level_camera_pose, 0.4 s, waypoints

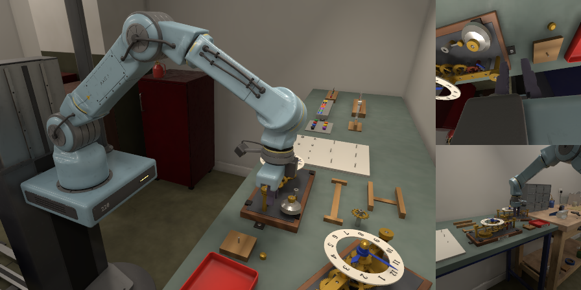R 126 362 536, 0 100 -1, -43 -1 -90, 20. Base. Camera 461, 0 41 91, 100 0 0
R531590384500600499457499410020 B500500500

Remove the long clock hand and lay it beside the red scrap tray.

R543583419500600499457499410024
